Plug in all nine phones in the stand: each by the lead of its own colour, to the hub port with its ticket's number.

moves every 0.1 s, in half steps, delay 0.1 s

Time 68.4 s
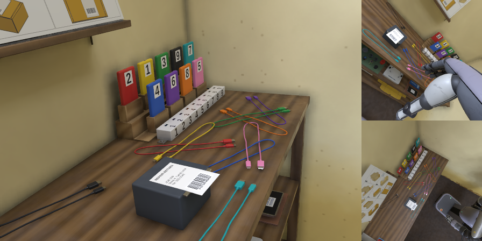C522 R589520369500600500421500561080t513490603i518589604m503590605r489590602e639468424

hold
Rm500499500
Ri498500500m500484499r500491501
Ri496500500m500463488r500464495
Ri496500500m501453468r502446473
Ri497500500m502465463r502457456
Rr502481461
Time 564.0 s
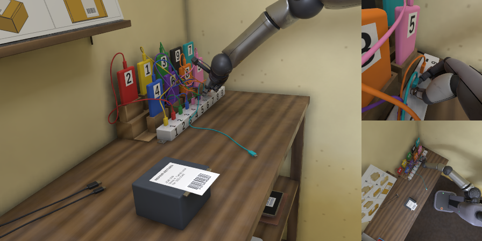C522 R515594542449580532551498586002t512529604i513551606m505538553r491537547e580517481

R500506498496500502500
hold
R498506498496500500500
hold
hold
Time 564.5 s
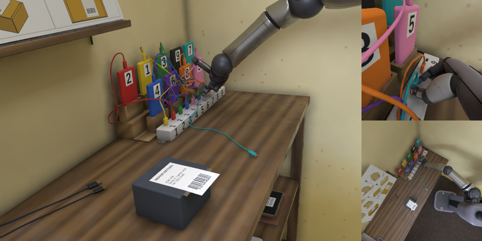C522 R515594542449580531551499586002t512529604i513551606m505538553r491537547e581517481

hold
R500508498
hold
R498510498500502496500
hold
R498512498
R498512498498500500500
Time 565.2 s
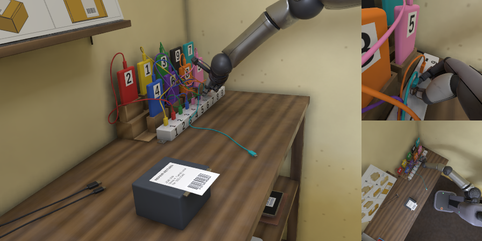C522 R515594542449580531552499586002t512529604i513551606m505538553r491537547e580518481

hold
hold
hold
R500504498t503517494i503482493
R500498498t501500500i500499500
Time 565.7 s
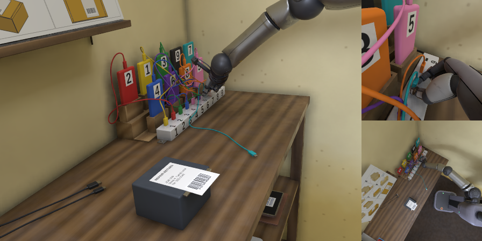C522 R515594542449580531552500585002t512529604i513551606m505538553r491537547e580518481

Rt500498500i500501500
R500496498t500498500i499502500
R510494493t499497500i499503500
R521490487t499500500i499500500
R533480476t500496500i500503499m500499502r500499502
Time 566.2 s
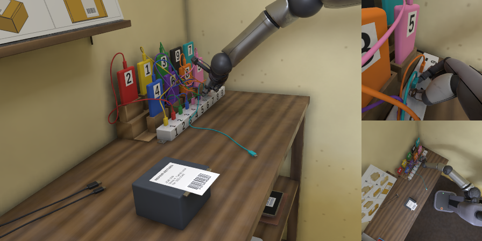C522 R515594542449581530552500586007t513526604i513555606m505538553r491537547e581516482

R544468464i500501499m500500504r501498505
R559452449m500498505r501498506
R573440440t500499500m500498504r500498505
R583428438m500498504r500499503
R589422441m500500502r500500502
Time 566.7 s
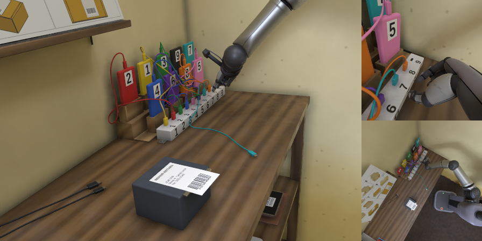C522 R526586534449581531552500586010t512523604i513556605m505535558r492534554e589503489

R585426449m500500502e612468548
R572436456r500500501e606490540
R548458471m500501502
R525478483m500501501
Rm500501501
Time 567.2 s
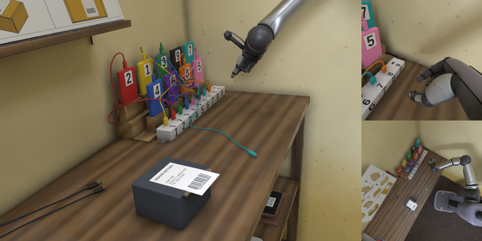C522 R541573525449580530552500586010t512523604i513556605m505535561r492534555e610496499

Rm500501501
hold
hold
B501502501
B505507502
B510514504
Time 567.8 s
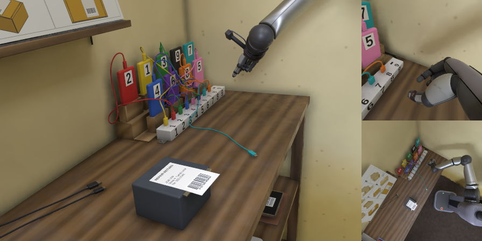C522 R541573524449581531552500586011t512523604i513556605m505536562r492534555e612496499

B515522507
B520529510
B524536512
B528542513
B532548515
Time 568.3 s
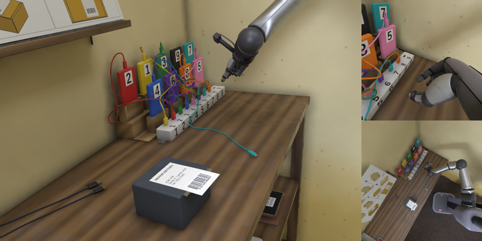C522 R529573510448581529549500587011t512523604i513556605m505536562r492534555e600496487

B536552517
B538556518
B539559519
B540561520
B541562520
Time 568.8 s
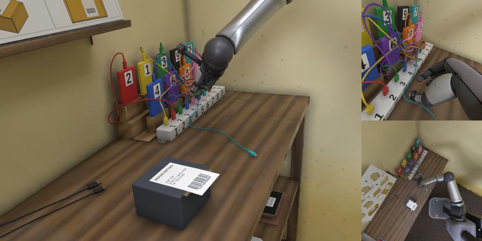C522 R501573477447581526544500590011t512523604i513556605m505536562r492534555e574496458

B541562520
B541561519
B539558519
B537555518
B534551516
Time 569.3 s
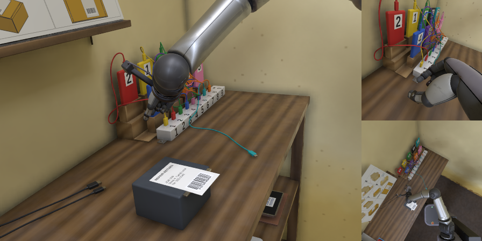C522 R473573437445581522538500593011t512523604i513556605m505536562r492534555e546496423

B531546514
B527540513
B522533511
B518526509
B513519506
